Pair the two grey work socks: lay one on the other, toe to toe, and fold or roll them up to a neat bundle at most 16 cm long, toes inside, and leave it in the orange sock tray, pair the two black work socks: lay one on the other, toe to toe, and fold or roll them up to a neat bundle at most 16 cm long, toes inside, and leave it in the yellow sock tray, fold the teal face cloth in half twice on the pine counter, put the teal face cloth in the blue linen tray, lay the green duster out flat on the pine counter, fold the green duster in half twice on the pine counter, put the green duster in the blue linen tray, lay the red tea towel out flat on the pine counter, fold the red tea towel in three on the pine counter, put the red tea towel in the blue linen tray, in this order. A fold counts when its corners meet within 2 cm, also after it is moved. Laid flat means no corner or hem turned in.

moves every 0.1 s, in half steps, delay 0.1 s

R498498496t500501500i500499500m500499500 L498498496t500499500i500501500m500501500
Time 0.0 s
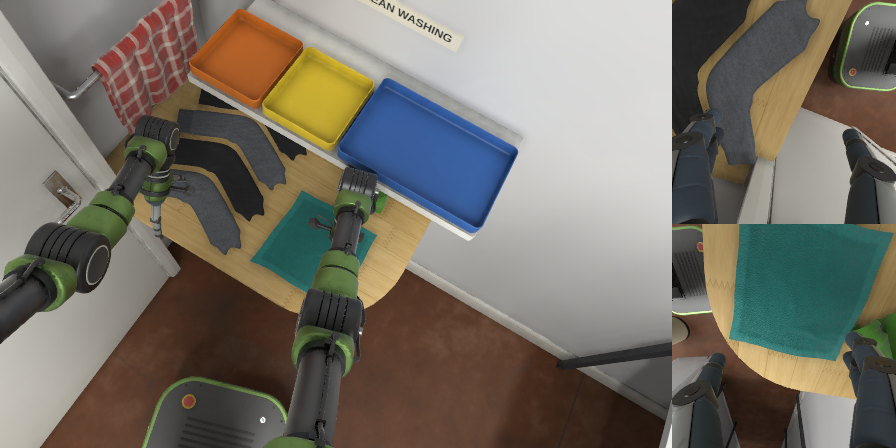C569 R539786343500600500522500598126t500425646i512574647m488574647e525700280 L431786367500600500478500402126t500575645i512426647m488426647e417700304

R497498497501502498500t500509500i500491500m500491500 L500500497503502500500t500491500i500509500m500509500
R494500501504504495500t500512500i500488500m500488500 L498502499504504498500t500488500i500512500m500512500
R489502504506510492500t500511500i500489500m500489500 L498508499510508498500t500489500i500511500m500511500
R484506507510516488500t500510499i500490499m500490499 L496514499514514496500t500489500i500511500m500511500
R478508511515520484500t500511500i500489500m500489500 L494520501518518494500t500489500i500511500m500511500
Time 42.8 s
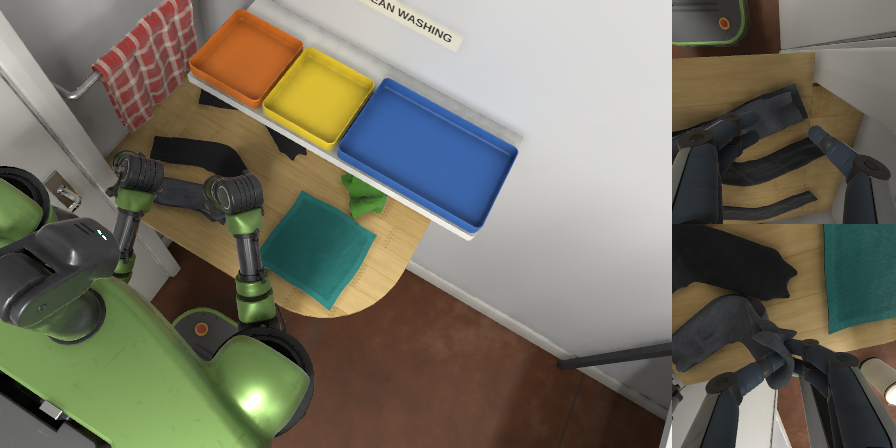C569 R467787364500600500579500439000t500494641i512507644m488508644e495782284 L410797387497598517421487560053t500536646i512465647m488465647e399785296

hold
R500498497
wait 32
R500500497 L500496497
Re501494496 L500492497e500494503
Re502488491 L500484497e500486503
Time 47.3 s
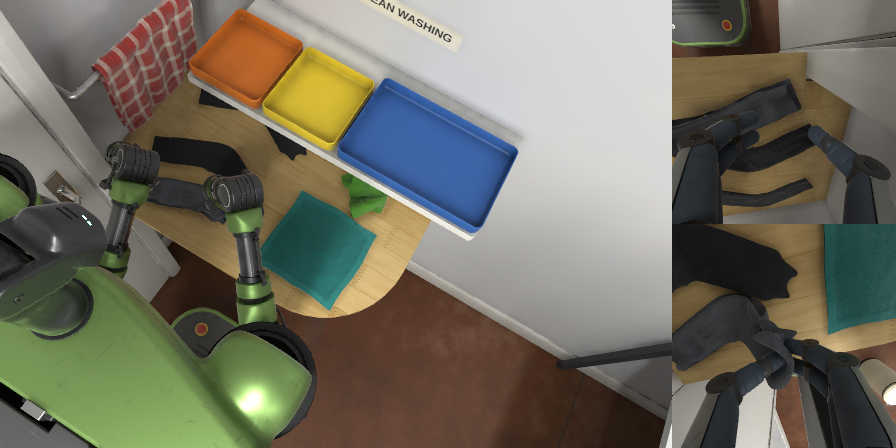C569 R467787364500600500579500439000t500494641i512507644m488508644e496773279 L410785387497598517421487560053t500536646i512465647m488465647e399775296

Re505450475 L500442497e500444503
Re505450478 L500444497e500444500
Re505452478 L501448498e500446500
R500498497e504456483 L501454498e500452500
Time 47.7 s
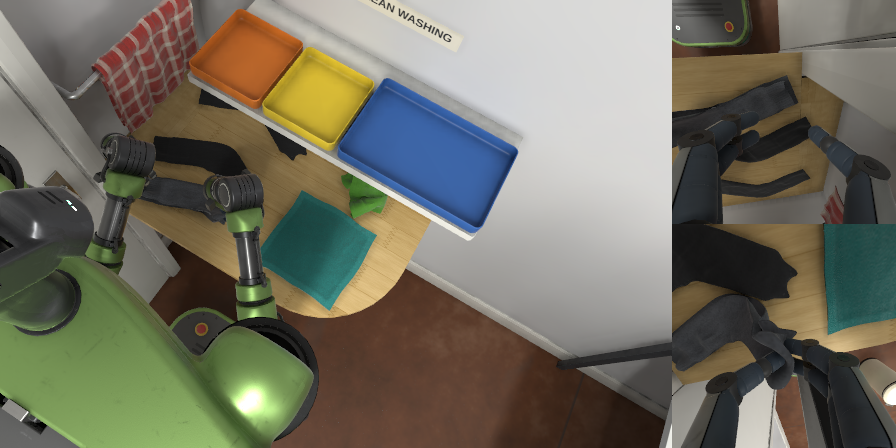C569 R467787364500600500579500439000t500494641i512507644m488508644e497764275 L410776387497598517421487560053t500536646i512465647m488465647e399764296

Re503462487 L501462498e500460500
Re503470490 L500468497e500468500
R500498497 L500476497e502478501
Le502488501
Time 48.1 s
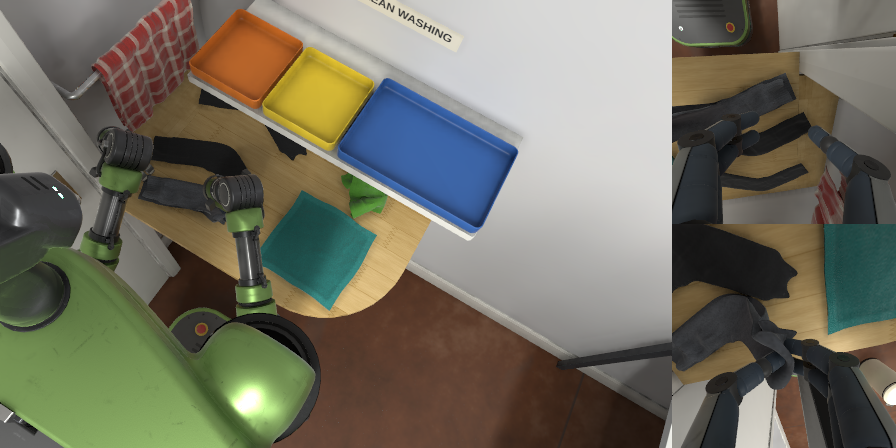C569 R467787364500600500579500439000t500494641i512507644m488508644e497759273 L410771387497598517421487560053t500536646i512465647m488465647e399759296

hold
hold
hold
hold
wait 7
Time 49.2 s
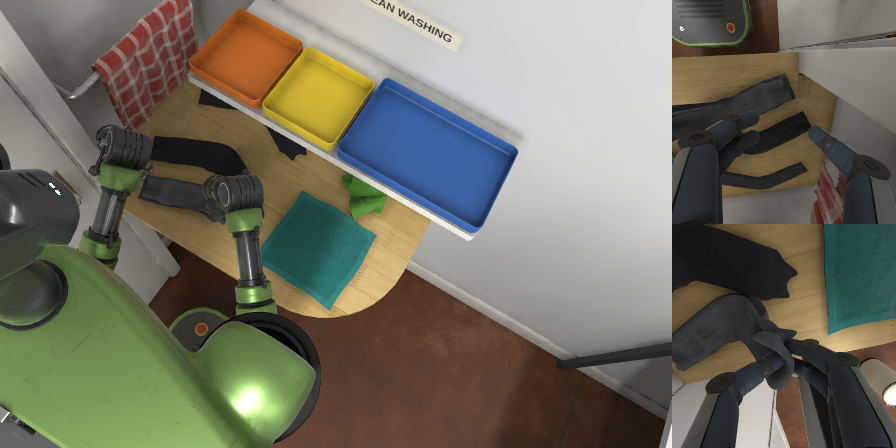C569 R467787364500600500579500439000t500494641i512507644m488508644e497758272 L410770387497598517421487560053t500536646i512465647m488465647e399758296

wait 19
R508496491500498500500
R515496481500496500500
R524492471500492500500
R529492464500488500500
R526492465500484500500
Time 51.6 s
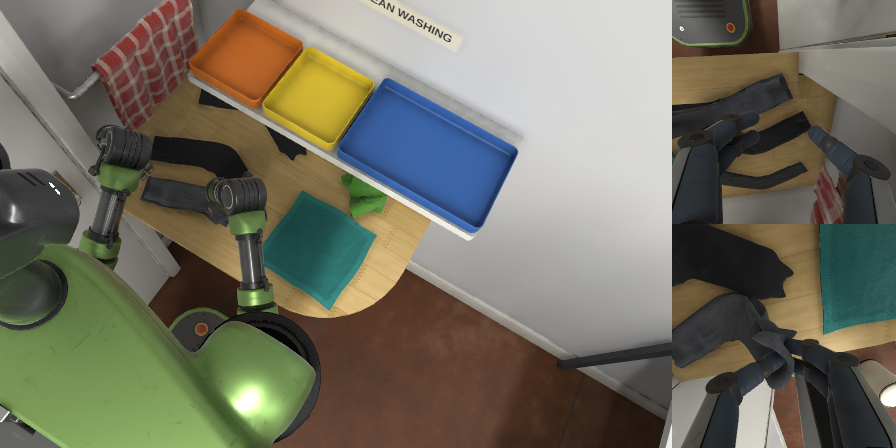C569 R470786361500600500581500442000t500494641i512507644m488508644e498758270 L410770387497598517421487560053t500536646i512465647m488465647e399758296

R520492472500482500500
R503494487500482500500
R486496501500484500500
R466498516500486500500
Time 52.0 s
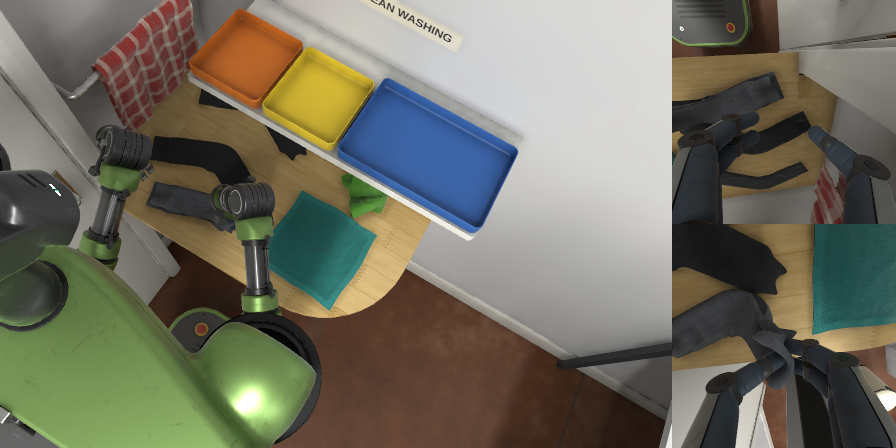C569 R472785358500600500586500449000t500494641i512507644m488508644e499758268 L410770387497598517421487560053t500536646i512465647m488465647e399758296

R452500528500486500500
R442498533500486500500i500482491
R439500533500486500500
R444500531500486500500
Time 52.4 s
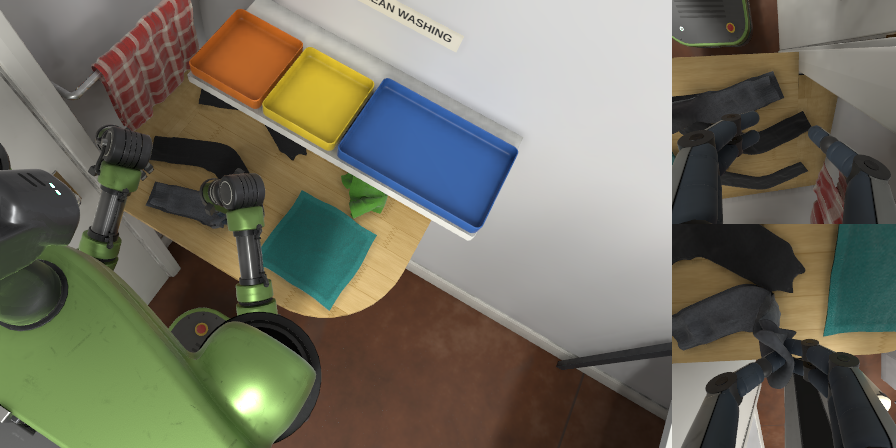C569 R464785363500600500590500456000t500494641i512507644m488508644e496757275 L410770387497598517421487560053t500536646i512465647m488465647e399758296

R447504527500488500500
R450510524500488503500
R451516522502490501500
R452522521502490501500
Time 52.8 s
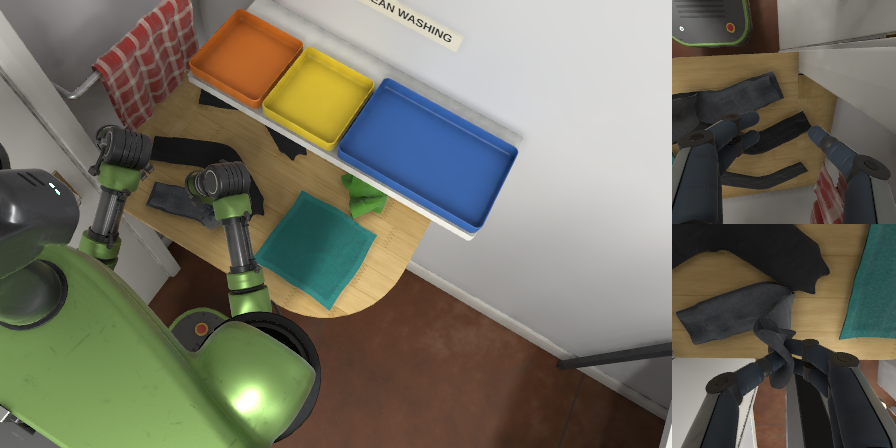C569 R457786367500600500592500462000t500494641i512507644m488508644e494756280 L410770387497598517421487560053t500536646i512465647m488465647e399758296

R452526521500490500500
R454530519500490500500
R454532519500490500500
R455534517502490501500
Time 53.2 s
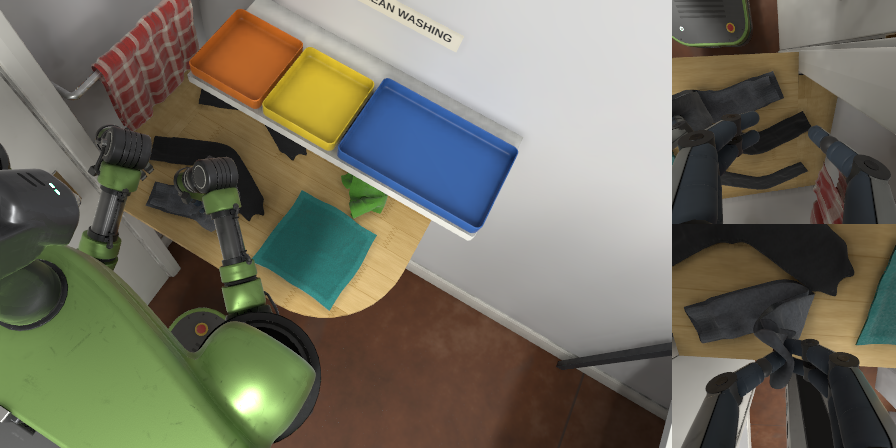C569 R449791370500600500594500466000t500494641i512507644m488508644e492755284 L410770387497598517421487560053t500536646i512465647m488465647e399758296

R458534517502492501500
R459534516502492501500
R461536513
R466536511500494500500
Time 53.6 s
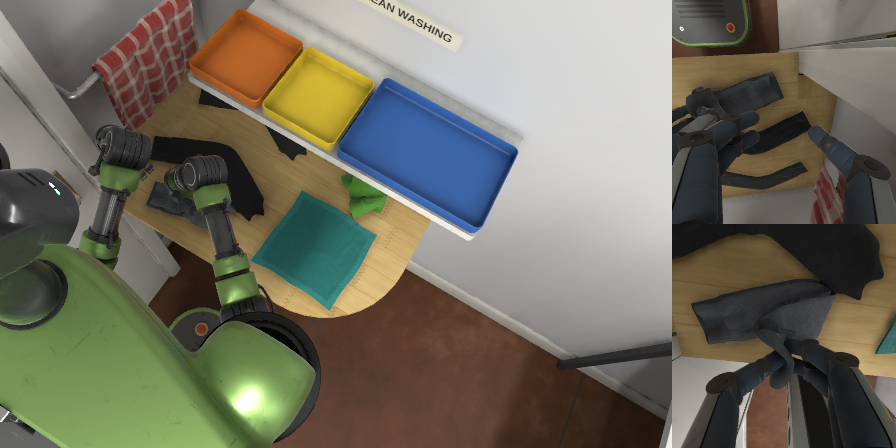C569 R442796373500600500596500471000t500494641i512507644m488508644e489753287 L410770387497598517421487560053t500536646i512465647m488465647e399758296

R470534509
R477528507
R482520503502498501500
R489512501
